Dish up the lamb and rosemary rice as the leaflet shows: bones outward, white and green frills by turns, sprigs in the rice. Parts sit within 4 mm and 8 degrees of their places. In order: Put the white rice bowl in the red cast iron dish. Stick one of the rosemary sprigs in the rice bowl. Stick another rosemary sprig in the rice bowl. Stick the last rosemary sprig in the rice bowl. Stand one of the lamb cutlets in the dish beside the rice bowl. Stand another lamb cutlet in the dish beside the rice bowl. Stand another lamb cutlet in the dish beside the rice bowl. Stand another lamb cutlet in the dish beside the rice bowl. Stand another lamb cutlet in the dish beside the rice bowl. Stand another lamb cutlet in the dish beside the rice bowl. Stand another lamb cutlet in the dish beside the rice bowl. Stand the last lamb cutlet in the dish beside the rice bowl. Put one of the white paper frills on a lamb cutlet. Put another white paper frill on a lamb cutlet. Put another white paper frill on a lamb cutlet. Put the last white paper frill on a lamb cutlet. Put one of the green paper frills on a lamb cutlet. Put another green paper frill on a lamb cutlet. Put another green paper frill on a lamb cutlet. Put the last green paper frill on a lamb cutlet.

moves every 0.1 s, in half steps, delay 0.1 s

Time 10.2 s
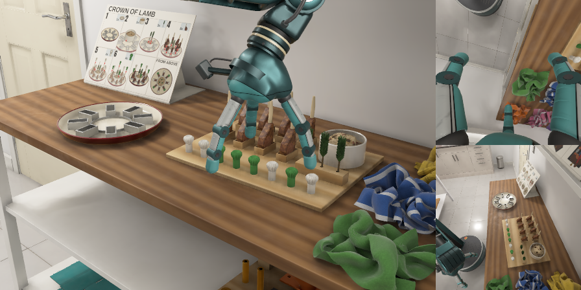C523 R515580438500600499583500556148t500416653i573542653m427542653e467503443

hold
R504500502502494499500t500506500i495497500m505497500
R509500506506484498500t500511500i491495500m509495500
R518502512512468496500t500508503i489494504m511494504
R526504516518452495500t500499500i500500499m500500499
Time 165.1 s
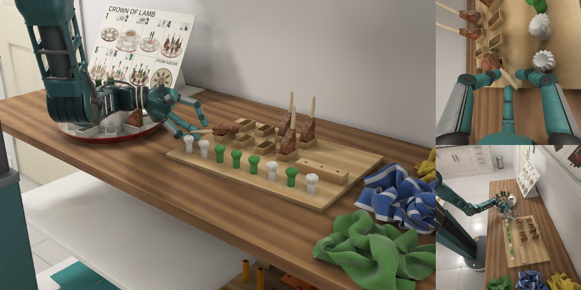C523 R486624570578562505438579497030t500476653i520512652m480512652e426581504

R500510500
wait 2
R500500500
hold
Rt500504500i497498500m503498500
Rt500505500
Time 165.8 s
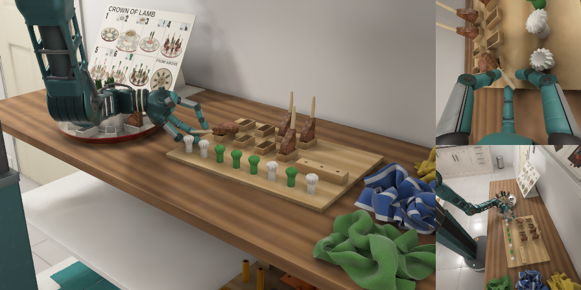C523 R486625570578562505438578496030t500476653i520512652m480512652e426581505

R500498500t500505500i496498500m504498500
Rt500500499i496498500m504498500
Ri496498500m504498500
Rt500498500i496498500m504498500
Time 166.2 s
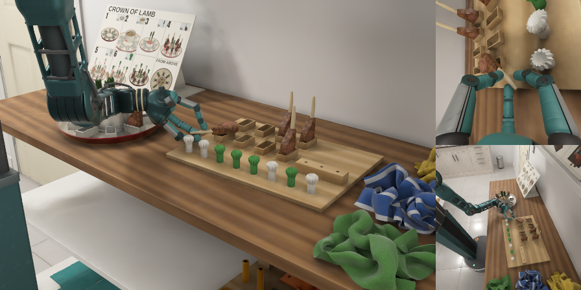C523 R486625570578562505438578497021t500480652i516509652m484509652e426581505

Ri496498500m504498500
Ri496498500m504498500
Ri496498500m504498500
Ri496498500m504498500
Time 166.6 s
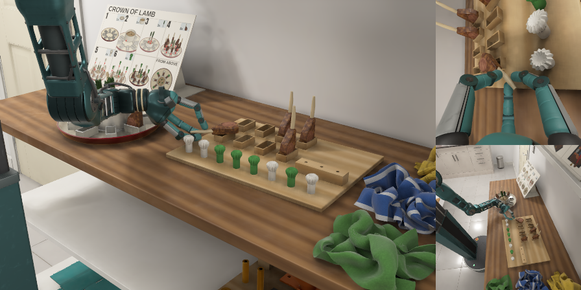C523 R486625570578562505438578496015t500479653i512507652m489507652e426581505

Ri496498500m504498500
Ri496497500m504498500
Ri499500500
Rt500505498i495497496m505497496
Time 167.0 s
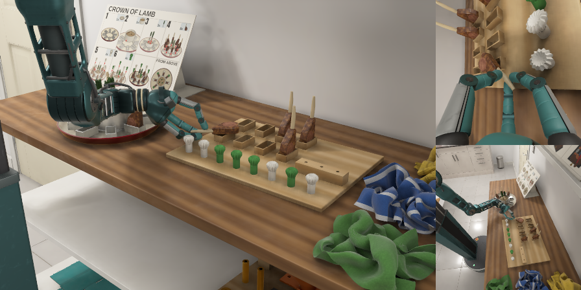C523 R486625570578562505438578496011t500478653i509505653m492505653e426581505

Rt500510496i489494493m511494493
Rt500514494i484491489m515491489
hold
Ri486492491
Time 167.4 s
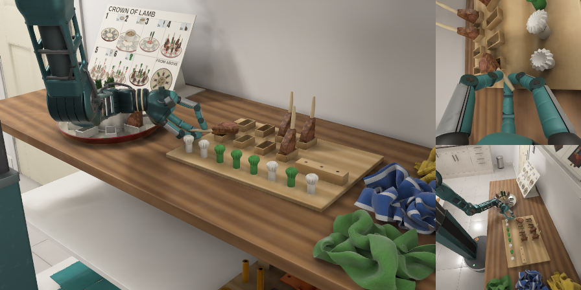C523 R486625570578562505438579497006t500481652i507504651m494503651e426581505

Rm513492491
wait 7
R500490500
R500478500
R500464500
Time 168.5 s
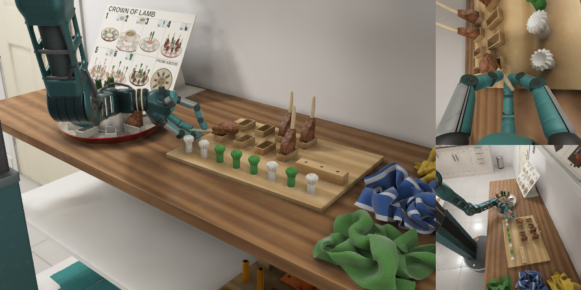C523 R486624570579562505438579497006t500481652i506504651m494503651e426581504

R500452500
R500436500t500512494i489492492m511493492
R500426500i490493493m510494494
R501420502i487493491m512493492
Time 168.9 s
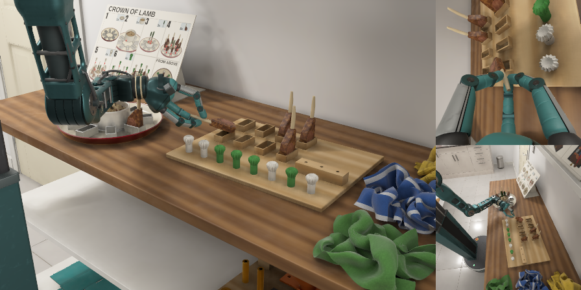C523 R486615570578562505438578497003t500482652i505503650m496502650e426582501

R501422502500500500500
R500430500
R500442500
R500456500
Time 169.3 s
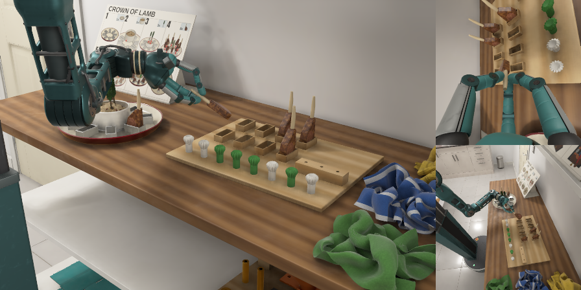C523 R486600570578563505437578497003t500483651i506504651m495503650e426582501

R500470500
R500484500
hold
hold
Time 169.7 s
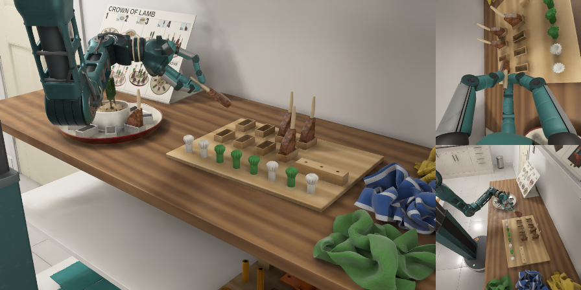C523 R486593570578562504438578497003t500483651i506504651m495503650e426582502

hold
R498502511505506509500
R496506523511512522500
R491512542517520538500
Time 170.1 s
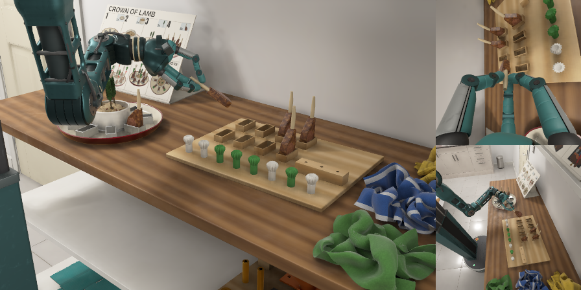C523 R486593571577564504436577498003t500483651i506504651m495503650e426581503

R487518556522528552500
R482518571524534562500
R479520579523536566500
R475518585523538564500
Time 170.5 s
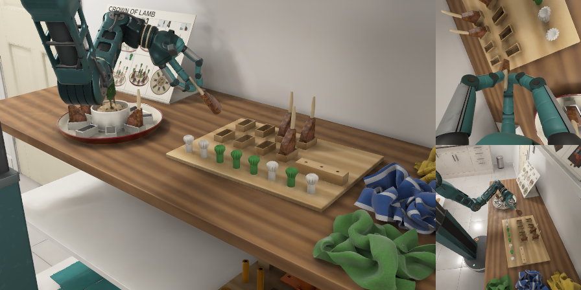C523 R483597581553585503417551521003t500483651i506504651m495503650e430575520

R472518588521540560500
R469514587525546553500
R469512585526554546500
R468512579528562534500
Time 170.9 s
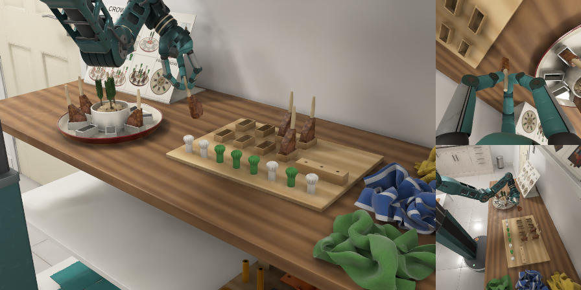C523 R476601599515598509415509551003t500483651i506504651m495503650e438559540

R469510570528568528500
R469506559526574522500
R472502549524578518500
R473500541522580517500
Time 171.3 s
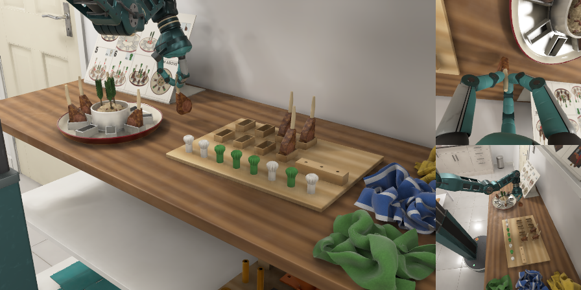C523 R470604614502597524448480583003t500483651i506504651m495503650e443544551

R474496532517580517500
R473492525513580516500
R472488522511582517500
R472484517508582516500
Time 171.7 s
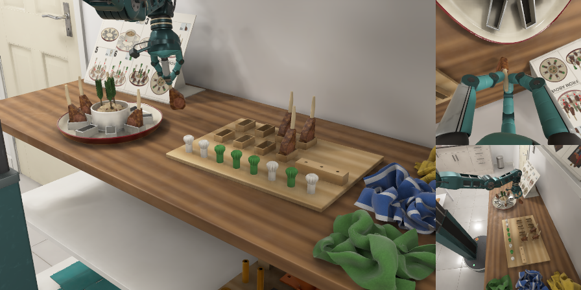C523 R464603621508594534503466594003t500483651i506504651m495503650e444538555

R473482513505582518500
R472482511500582517500
R473480508498582518500
R472478506498582518500
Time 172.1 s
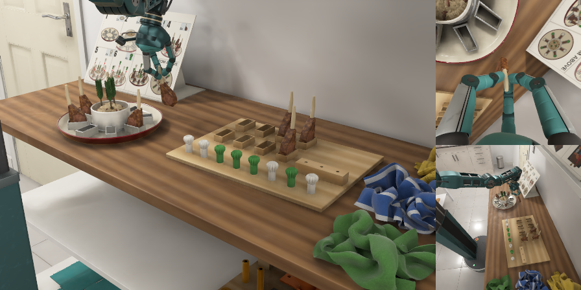C523 R458600624516594530558466574003t500483651i506504651m495503650e443535556

R472478504497582520500
R470478505495582521500
R470476505495582519500
R470478505493582520500
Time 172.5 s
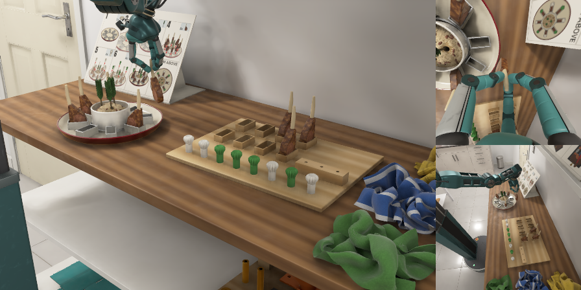C523 R452595625518597518593478530003t500483651i506504651m495503650e443535556

R469484503493580520500
R470488505493580522500
R469494503492578523500
R472504504493568520500
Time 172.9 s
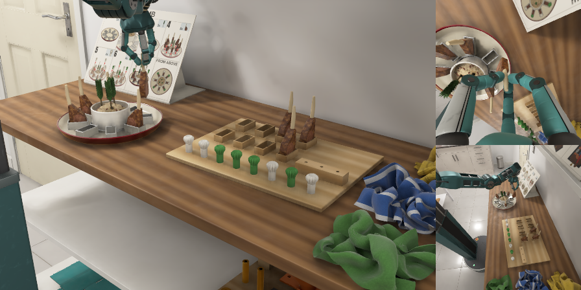C523 R446592626510599504596491474003t500483651i506504651m495503650e442538555

R475518503493556516500
R485532501495536510500
R494536500498518505500
R498526501499506503500
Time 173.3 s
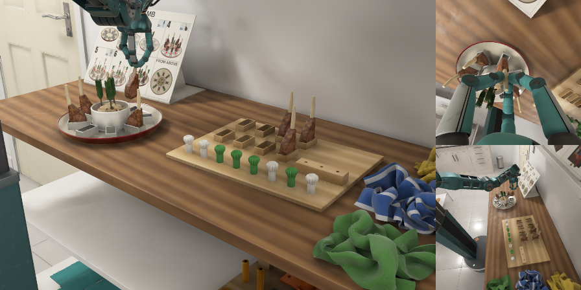C523 R440595627499600498579499439003t500483651i506504651m495503650e441542553

hold
hold
hold
hold
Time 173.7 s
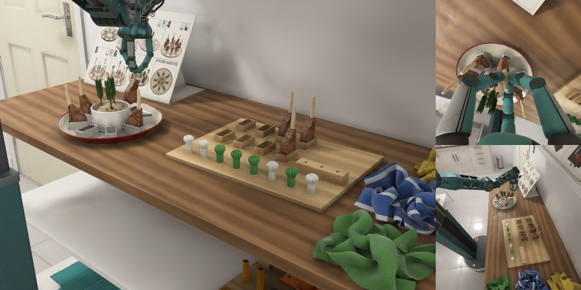C523 R440598627498600497577500437003t500483651i506504651m495503650e441542553

hold
R499504498498496494500
R496506495496494491500
R494508496495492487500
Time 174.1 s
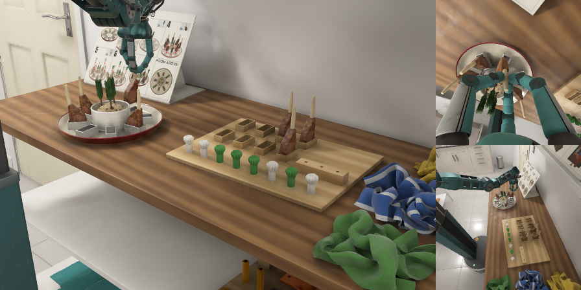C523 R440598627499600497578499437003t500483651i506504651m495503650e441542553

R494508496496492489500
R495504498497494493500
hold
hold
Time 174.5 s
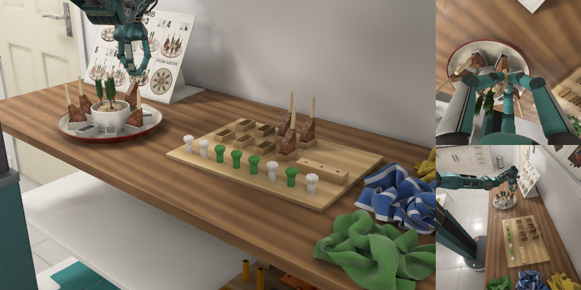C523 R439600626507600494581491442003t500483651i506504651m495503650e438541554

hold
hold
R500500500
R500502500499502498500
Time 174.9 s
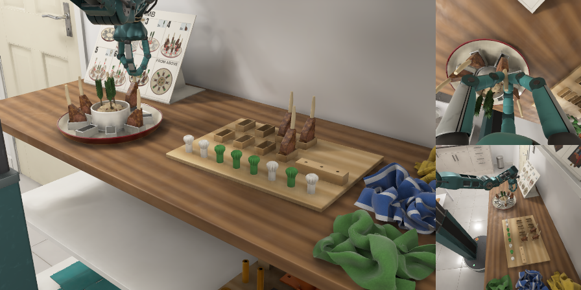C523 R439600626507600494581491442003t500483651i506504651m495503650e438541554

R500504500499504498500
R498506501
R499510498
R499510498
